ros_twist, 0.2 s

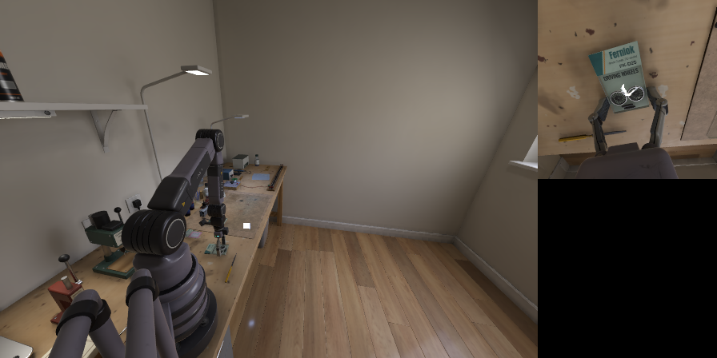R 201 234 13, 0 0 -100, 60 80 0, 60. Camera 31 -422 605, 51 78 -37, 84 -55 0

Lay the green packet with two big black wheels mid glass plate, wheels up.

twist: {linear: {x: 0.003, y: 0.005, z: 0.052}, angular: {x: 0.00, y: 0.00, z: 0.00}}
gripper: {position: 0.057}
